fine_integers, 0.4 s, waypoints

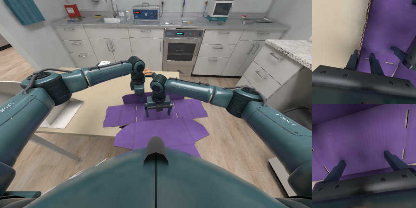R 457 -13 815, 0 0 -100, 11 -99 0, 110. L 543 84 854, 2 -1 -100, -99 -11 -2, 32. Base. Head 0 49. Camera 105 0 1296, 66 0 -75, 0 -100 0
45733,-1278,81477,-31366,-1762,59,10951,54251,8437,85413,-23316,20972,-311,3236,0,0,0,-2,8485

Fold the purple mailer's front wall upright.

45836,-1407,80002,-31364,-1631,121,10969,55490,8509,84230,-23360,21011,-209,1436,4,-12,0,23,8480
